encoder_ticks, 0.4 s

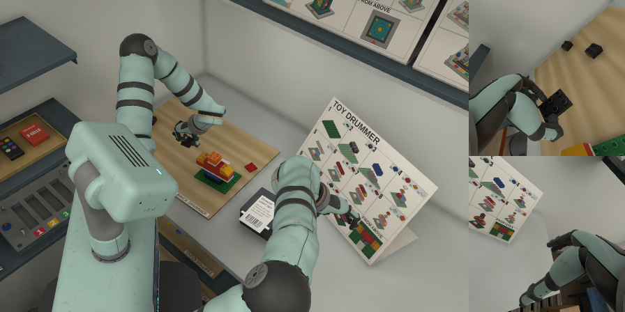R joints 135 27 -101 92 -107 78 -111, 461 86 326, 0 0 -100, 100 0 0, 81, tips 13 -10 103, 18 89 104, 3 90 105. L joints 8 126 -53 120 -110 82 -39, 146 578 110, 0 0 -100, 87 -49 0, 17, tips 14 -18 91, 14 -58 91, 5 -38 53. Torso joints 300. Base. Camera 194 -455 1140, 7 68 -73, 100 -9 1
3584,2359,896,3089,825,2941,789,81,13,-10,103,18,89,104,3,90,105,2136,3484,1443,3417,795,2983,1602,17,14,-18,91,14,-58,91,5,-38,53,300,0,0,2048

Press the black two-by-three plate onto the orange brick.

3585,2359,896,3089,826,2942,788,81,13,-10,103,18,89,104,3,90,105,2162,3440,1638,3473,709,3216,1533,2,15,-24,89,15,-51,89,5,-37,54,299,0,0,2048
